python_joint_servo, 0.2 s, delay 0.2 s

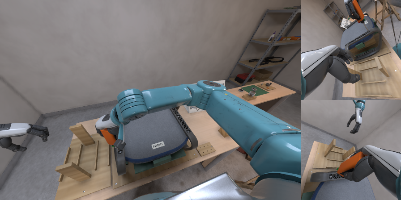R joints 78 19 -81 121 54 -74 46, 346 61 412, 2 1 -100, 57 82 2, 36, tips 11 22 124, 22 72 125, 5 75 125. L joints 70 76 -72 94 116 -65 -58, 424 372 386, 0 0 -100, -39 92 0, 50, tips 15 -14 124, 21 -79 125, 4 -79 125. Torso joints 495. Base. Head -17 41. Camera 102 -25 788, 72 -22 -66, -30 -95 0
right.servo_j([1.357, 0.328, -1.410, 2.113, 0.936, -1.289, 0.810])
right.gripper.move(0.036)
right.move_thumb(0.011, 0.022, 0.124)
right.move_index(0.022, 0.072, 0.125)
right.move_middle(0.005, 0.075, 0.125)
left.servo_j([1.226, 1.335, -1.264, 1.642, 2.017, -1.130, -1.006])
left.gripper.move(0.050)
left.move_thumb(0.015, -0.014, 0.124)
left.move_index(0.021, -0.079, 0.125)
left.move_middle(0.004, -0.079, 0.125)
torso.move(0.495)
base.move(0.000, 0.000, 0.000)
head.move(-0.302, 0.721)

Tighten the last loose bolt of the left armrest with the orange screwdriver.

right.servo_j([1.340, 0.338, -1.421, 2.108, 0.920, -1.273, 0.799])
right.gripper.move(0.021)
right.move_thumb(0.016, 0.053, 0.114)
right.move_index(0.021, 0.053, 0.120)
right.move_middle(0.005, 0.064, 0.121)
head.move(-0.303, 0.720)
